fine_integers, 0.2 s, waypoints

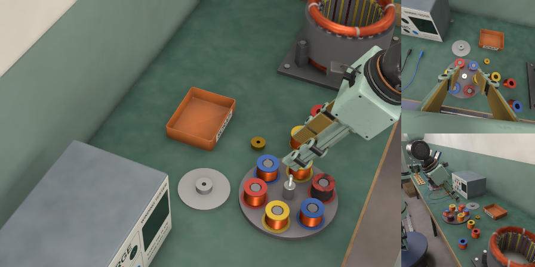R 435 432 155, -1 49 -87, 100 4 1, 55. Camera -368 261 1066, 61 29 -74, 42 -91 -1
43454,43166,15505,-18902,-19728,-5018,5512

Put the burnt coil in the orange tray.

44928,38852,14305,-18552,-20191,-4629,5511
